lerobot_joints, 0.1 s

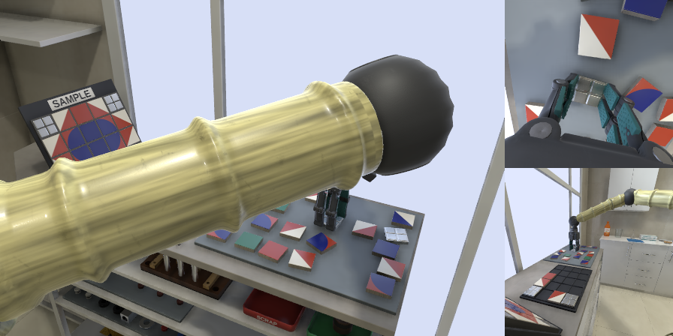R joints 117 62 36 79 -70 -64 -58, 756 -656 30, 0 0 -100, -90 43 0, 48. Torso joints 675. Camera -93 -598 630, 86 13 -50, 15 -99 1
{"j1.pos": 116.6, "j2.pos": 61.8, "j3.pos": 35.8, "j4.pos": 78.9, "j5.pos": -70.4, "j6.pos": -63.7, "j7.pos": -58.2, "grip.pos": 42, "t1.pos": 675.4}

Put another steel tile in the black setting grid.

{"j1.pos": 117.9, "j2.pos": 61.9, "j3.pos": 35.6, "j4.pos": 79.5, "j5.pos": -70.4, "j6.pos": -64.5, "j7.pos": -57.7, "grip.pos": 37, "t1.pos": 675.3}
